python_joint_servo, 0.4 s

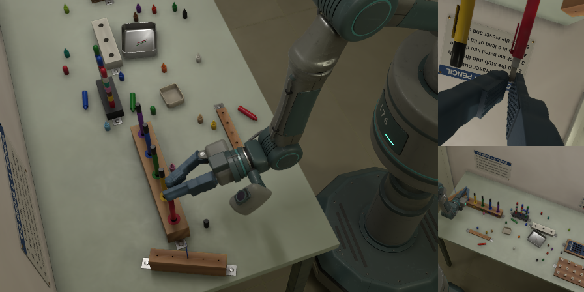R joints -11 55 116 6 -71 0, 723 113 175, 98 10 -17, -10 100 2, 5. Torso joints 235. Base. Camera 755 701 1217, -13 -54 -83, -97 24 -1
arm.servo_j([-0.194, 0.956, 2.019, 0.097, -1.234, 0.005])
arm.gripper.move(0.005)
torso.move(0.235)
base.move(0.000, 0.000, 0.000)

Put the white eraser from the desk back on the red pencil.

arm.servo_j([-0.189, 0.903, 2.023, 0.092, -1.075, 0.000])
arm.gripper.move(0.000)
